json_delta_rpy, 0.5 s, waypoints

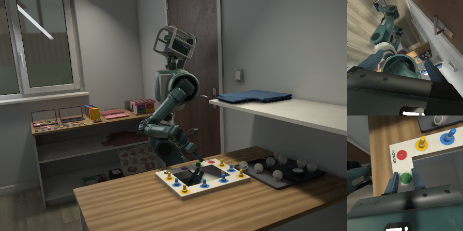R 55 -500 63, 61 18 -77, 29 -96 0, 34. L 101 362 418, 14 -57 -81, 84 -37 40, 110. Base. Camera -273 -1961 618, 14 97 -21, 99 -15 -6

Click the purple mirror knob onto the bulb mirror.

{"right": {"position": {"x": 116.5, "y": -41.3, "z": 18.9}, "rotation": {"roll": -1.0, "pitch": 2.7, "yaw": -4.7}}, "left": {"position": {"x": -0.4, "y": 0.2, "z": -0.1}}}
